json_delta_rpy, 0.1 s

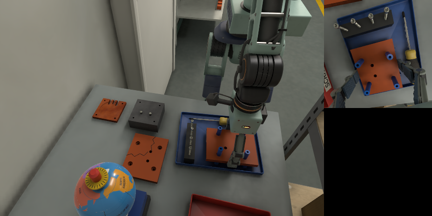R 538 -103 29, 1 0 -100, -100 0 -1, 112. Base. Camera 902 -241 589, -65 -12 -75, -14 99 -3

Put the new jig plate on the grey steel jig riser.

{"arm": {"position": {"x": 0.2, "y": 0.2, "z": 6.0}, "grip": 0.65}}
